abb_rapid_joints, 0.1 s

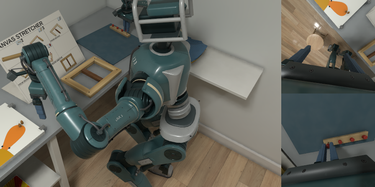R joints 104 91 -99 101 -90 95 -58, 364 -507 858, 0 -1 -100, 93 -37 0, 11. L joints 161 71 -126 106 119 -115 49, 329 381 1072, 0 0 -100, 26 -97 -1, 110. Torso joints 266. Base. Camera -139 901 1772, 18 -69 -70, -95 -31 6
T_ROB_R: MoveAbsJ [104.1,90.5,-99.4,100.8,-89.7,94.8,-58.1], vmax, fine, tool0;
T_ROB_R: g_MoveTo 11.5;
T_ROB_L: MoveAbsJ [160.8,71.3,-126.4,106.3,118.7,-115.0,49.3], vmax, fine, tool0;
T_ROB_L: g_MoveTo 110.0;
Set_torso [265.8];
Set_base [0.0,0.0,0.0];

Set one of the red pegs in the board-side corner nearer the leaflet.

T_ROB_R: MoveAbsJ [105.1,87.1,-96.8,104.2,-87.7,98.0,-50.2], vmax, fine, tool0;
T_ROB_R: g_MoveTo 0.0;
Set_base [-0.2,0.0,0.0];
